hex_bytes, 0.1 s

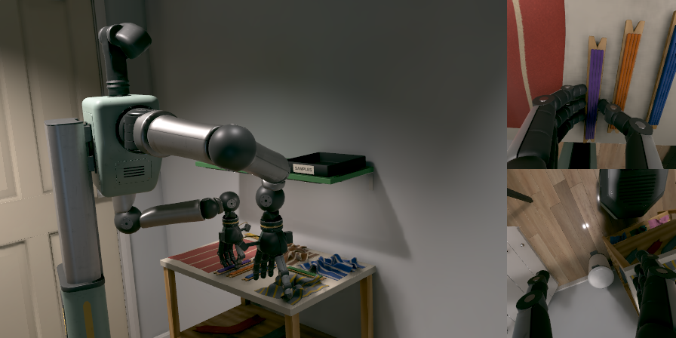R 23 554 1340, 0 100 0, -41 0 91, 126, tips 0 -75 145, 23 74 147, 0 74 147, -23 74 147. L -115 678 1829, 0 100 0, 67 0 -74, 16, tips 0 18 144, 23 -16 146, 0 -16 146, -23 -16 146. Base. Camera 701, -1 18 98, 100 6 0

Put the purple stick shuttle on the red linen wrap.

8008008008008008000008008008008008008008008008008008008008027F97CB800800800FD6800800800800800800800800800800800800800800800
